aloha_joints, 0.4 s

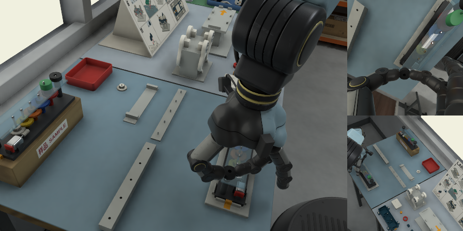R joints 23 36 60 120 -43 49 -145, 551 231 73, 0 0 -100, -88 -47 0, 19, tips 0 -24 157, 30 94 176, 0 19 159, -30 95 176. Torso joints 378. Camera 595 589 502, 15 -74 -66, -96 -26 8
[0.398, 0.627, 1.054, 2.101, -0.746, 0.847, -2.528, 0.12, 0.000, -0.024, 0.157, 0.030, 0.094, 0.176, 0.000, 0.019, 0.159, -0.030, 0.095, 0.176, 0.378]

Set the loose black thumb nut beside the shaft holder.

[0.350, 0.656, 1.021, 1.984, -0.716, 0.922, -2.493, 0.03, 0.000, -0.021, 0.156, 0.030, 0.094, 0.176, 0.000, 0.014, 0.158, -0.030, 0.095, 0.177, 0.378]
